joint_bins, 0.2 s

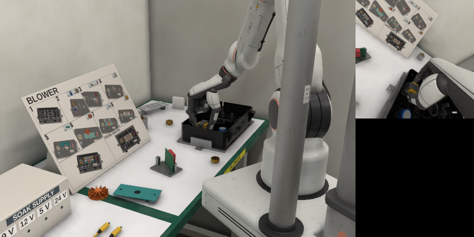R joints 24 19 122 53 38 -115, 566 -93 64, -2 0 -100, 87 50 -2, 15, tips 21 41 176, 22 93 178, 9 64 89, -14 61 80, -31 59 73. Torso joints 505. Camera -547 704 632, 79 -49 -37, -53 -85 0

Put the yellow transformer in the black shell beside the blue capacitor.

128 130 129 132 127 124 0 128 128 128 128 128 128 128 128 128 128 128 128 128 128 128 128
